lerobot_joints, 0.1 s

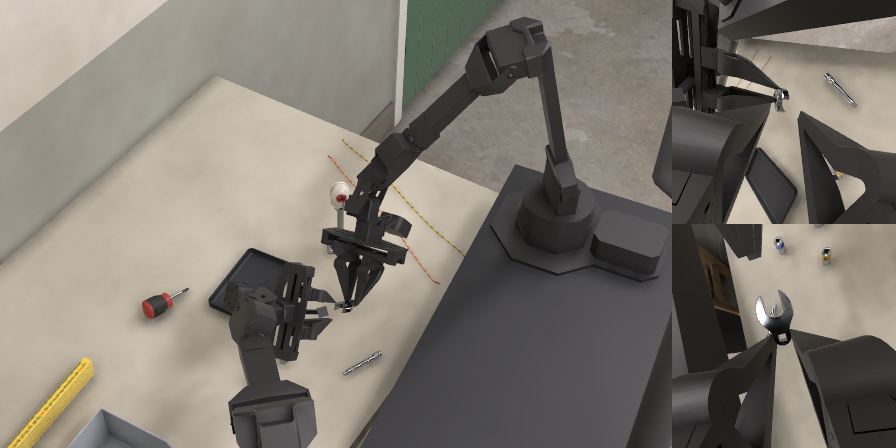R joints 34 15 126 58 39 91, 309 -172 837, -10 57 -81, 96 -16 -23, 14. L joints 53 46 68 60 50 16, 327 -103 871, -27 -74 -62, -10 66 -75, 27. Camera -194 933 2268, 30 -63 -72, -90 -44 0
{"right_j1.pos": 33.9, "right_j2.pos": 14.8, "right_j3.pos": 125.7, "right_j4.pos": 58.0, "right_j5.pos": 38.9, "right_j6.pos": 90.6, "right_grip.pos": 21, "left_j1.pos": 52.7, "left_j2.pos": 46.5, "left_j3.pos": 68.5, "left_j4.pos": 60.2, "left_j5.pos": 49.8, "left_j6.pos": 16.2, "left_grip.pos": 41}

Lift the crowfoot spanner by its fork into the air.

{"right_j1.pos": 33.9, "right_j2.pos": 14.8, "right_j3.pos": 125.8, "right_j4.pos": 58.1, "right_j5.pos": 38.9, "right_j6.pos": 90.6, "right_grip.pos": 14, "left_j1.pos": 52.7, "left_j2.pos": 46.5, "left_j3.pos": 69.1, "left_j4.pos": 62.0, "left_j5.pos": 49.6, "left_j6.pos": 14.4, "left_grip.pos": 41}
